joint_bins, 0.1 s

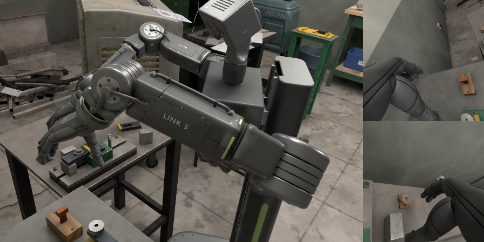R joints 107 18 -121 91 65 -43 72, 599 -2 887, 5 3 -100, 95 32 6, 66, tips 12 0 104, 20 79 106, 6 79 105, -8 34 55, -18 32 50. L joints 47 127 -21 117 121 -68 10, 333 424 1153, 0 0 -100, -100 0 0, 81, tips 13 10 103, 18 -89 104, 3 -90 105, -11 -90 102, -24 -88 86. Torso joints 637. Base. Camera 83 873 1548, 10 -85 -52, -98 -17 8

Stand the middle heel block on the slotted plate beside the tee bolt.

127 130 128 125 141 136 102 210 128 128 128 128 128 128 128 128 128 128 128 128 128 128 128 128 128 128 128 128 128 128 255 128 128 128 128 128 128 128 128 128 128 128 128 128 128 128 128 128 128 128
